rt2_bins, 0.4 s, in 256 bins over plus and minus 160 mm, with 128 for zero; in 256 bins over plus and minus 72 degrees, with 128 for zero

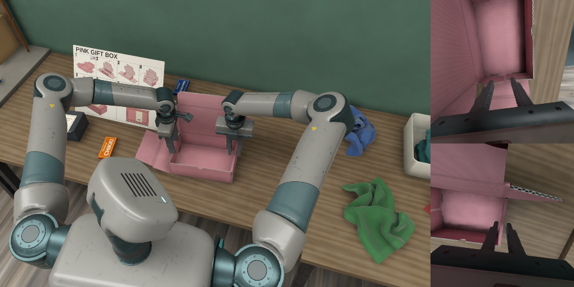R 626 -127 881, 0 0 -100, -4 -100 0, 24. L 643 115 860, 5 0 -100, -100 0 -5, 48. Base. Camera -183 -219 1972, 60 12 -79, 16 -99 -3

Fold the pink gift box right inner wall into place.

0 129 128 128 128 128 128 255 128 128 128 128 128 128 157 128 128 128
